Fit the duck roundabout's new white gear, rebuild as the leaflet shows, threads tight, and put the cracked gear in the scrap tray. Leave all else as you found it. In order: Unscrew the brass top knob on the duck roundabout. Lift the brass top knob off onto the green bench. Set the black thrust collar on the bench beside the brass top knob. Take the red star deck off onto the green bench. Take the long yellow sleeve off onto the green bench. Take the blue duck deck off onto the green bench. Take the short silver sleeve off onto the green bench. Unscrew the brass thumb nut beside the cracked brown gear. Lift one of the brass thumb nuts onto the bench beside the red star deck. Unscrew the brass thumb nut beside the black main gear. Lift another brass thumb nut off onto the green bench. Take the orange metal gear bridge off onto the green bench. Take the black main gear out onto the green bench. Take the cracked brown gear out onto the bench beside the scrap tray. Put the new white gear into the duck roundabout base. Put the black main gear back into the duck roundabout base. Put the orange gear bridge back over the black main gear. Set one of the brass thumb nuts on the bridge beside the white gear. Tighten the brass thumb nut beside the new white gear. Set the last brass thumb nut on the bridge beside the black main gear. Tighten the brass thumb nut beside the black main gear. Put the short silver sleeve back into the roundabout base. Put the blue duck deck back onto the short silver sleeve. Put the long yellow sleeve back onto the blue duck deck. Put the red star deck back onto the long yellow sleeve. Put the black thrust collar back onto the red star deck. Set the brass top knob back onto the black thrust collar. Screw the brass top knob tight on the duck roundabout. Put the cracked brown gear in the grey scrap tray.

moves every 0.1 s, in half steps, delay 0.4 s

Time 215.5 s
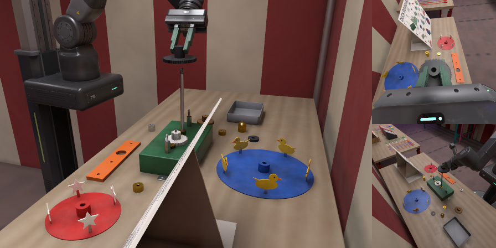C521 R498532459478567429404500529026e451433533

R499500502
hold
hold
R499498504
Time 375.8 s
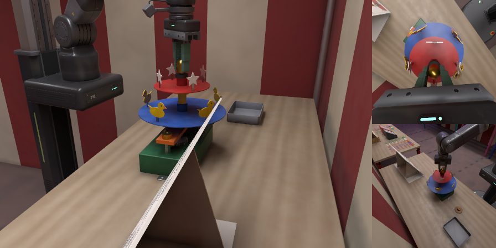C521 R499543460500600500467500594029e447435518

R499502502500616500500
R499502502500616500500
R499502502498614499500
R499502502498614499500
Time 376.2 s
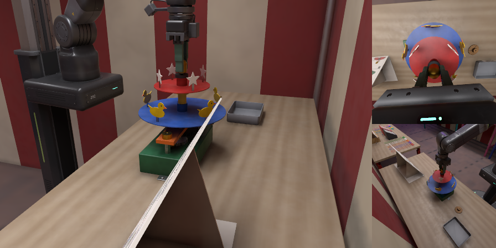C521 R499543460500600500548500588029e447435518

R499502502500616500500
R499502502500616500500
R499502502500614500500
R499502502500614500500
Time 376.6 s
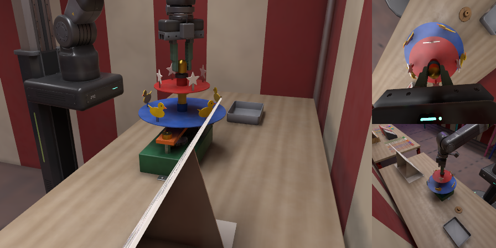C521 R499543460500600500597500524029e447435518

R499502502500616500500
R499502502500616500500
R499502502500616500500
R499502502500614500500
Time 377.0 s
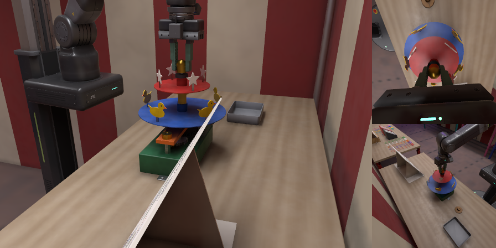C521 R499543460500600500583500444029e447435518

R499502502500614500500
R499502502498608499500
R499502502498570499500
hold
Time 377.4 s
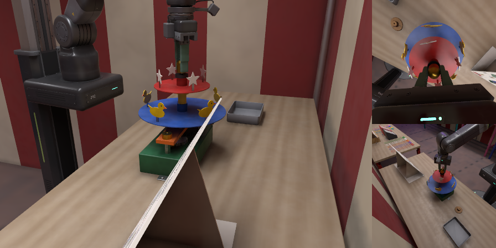C521 R499543460500600500514500401029e447435518

R498502503500506500500
hold
R498502503500500500500
hold
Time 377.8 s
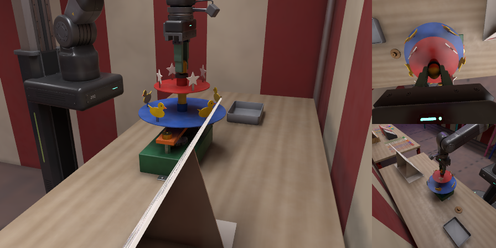C521 R499543460500600500463500407029e447435518

R498504503500500500514
hold
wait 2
R499498502500492500500
R499496502500454500500
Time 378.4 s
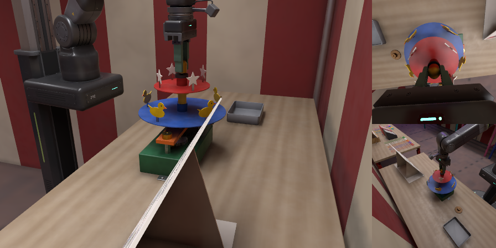C521 R499543460500600500463500407033e447435518

R499498502500412500500
R499498502500390500500
R499498502500386500500
R497498500500386500500
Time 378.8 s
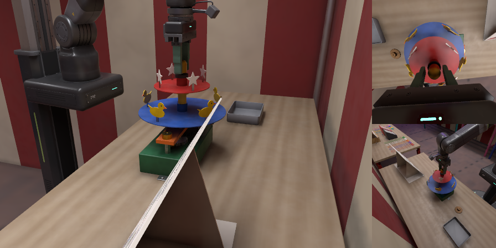C521 R499544460500600500476500403043e447435518

R497498500500386500500
R499498502500386500500
R499498502500386500500
R499498502500386500500
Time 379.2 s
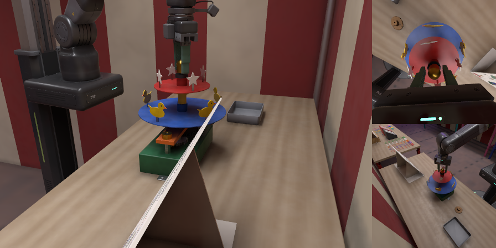C521 R499544460500600500554500416043e447435518

R499498502500388500500
R499498502500388500500
R499500502500386500500
R499500502500386500500
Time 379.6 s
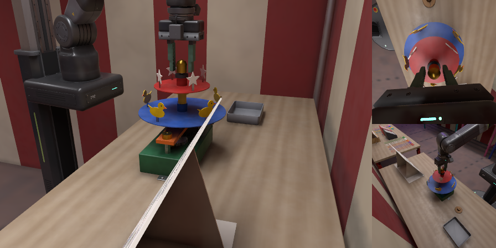C521 R499544460500600500599500484043e447435518

R499498502500386500500
R499498502500386500500
R499498502500386500500
R499498502500386500500
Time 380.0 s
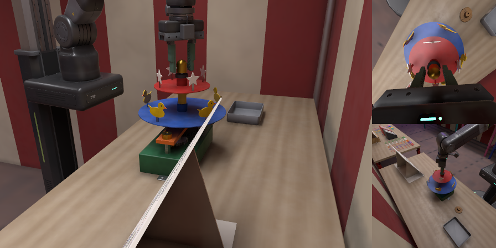C521 R499544460500600500578500562043e447435518

R499498502500386500500
R499498502500388500500
R499498502500388500500
R498498503498386499500
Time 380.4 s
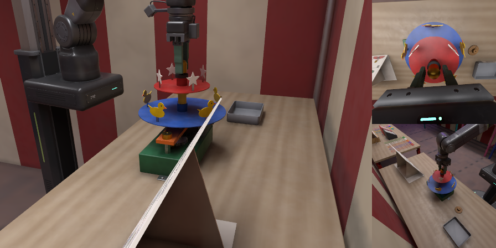C521 R499544460500600500506500600043e447435518

R498498503498386499500
R499498502500386500500
R500498500500386500500
R497500500500386500500
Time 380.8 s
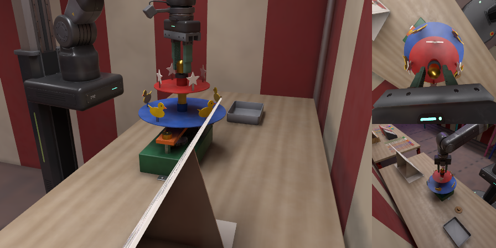C521 R499544460500600500430500571043e447435518

R496498502498386499500
R499498502498386499500
R499498502500394500500
R499498502500434500500
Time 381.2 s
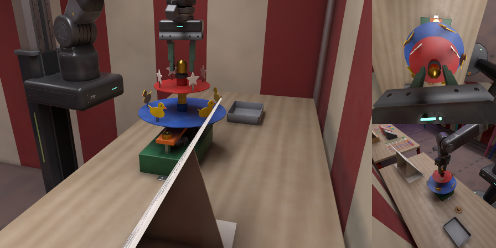C521 R499544460500600500400500496043e447435518

R499498502500476500500
hold
hold
R499498502500500500460
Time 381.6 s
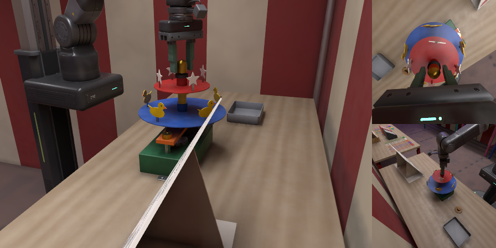C521 R499543460500600500426500432043e447435518

R499498502500500500460
R499500502500500500460
hold
R499500502500500500490
R499500502500500500490
